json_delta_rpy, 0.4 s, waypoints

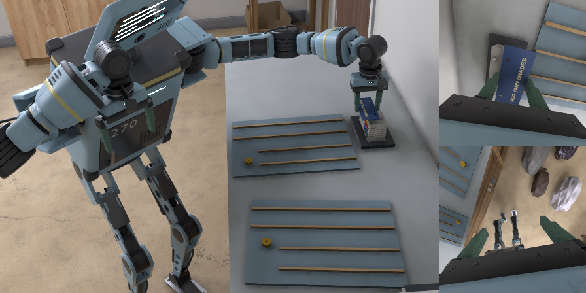R 398 -167 363, 0 0 -100, 0 -100 0, 110. L 499 626 116, 0 0 -100, -64 -77 0, 55. Base. Camera 1382 -614 1088, -65 47 -59, 63 77 -9

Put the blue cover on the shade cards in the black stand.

{"right": {"position": {"x": 0.3, "y": -0.2, "z": -0.1}}, "left": {"position": {"x": -4.8, "y": 11.4, "z": -0.5}, "rotation": {"roll": 0.0, "pitch": 0.0, "yaw": 0.5}, "grip": 0.43}}
